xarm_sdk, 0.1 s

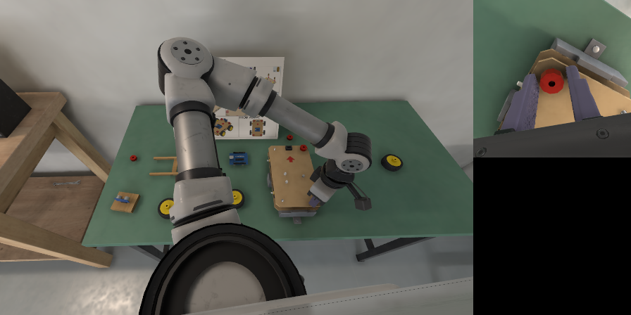R 459 -276 80, 0 0 -100, -59 81 0, 31. Base. Head -7 54. Camera 242 -9 634, 58 -7 -81, -13 -99 0
arm.set_servo_cartesian([458.7, -275.9, 80.2, 179.9, 0.0, -144.1])
arm.set_gripper_position(236)
base.move(0.0, 0.0, 0.0)
head.move(-7.4, 54.3)

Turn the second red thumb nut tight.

arm.set_servo_cartesian([458.6, -275.9, 80.2, 179.9, 0.0, -144.5])
arm.set_gripper_position(105)
base.move(0.2, 0.1, 0.0)
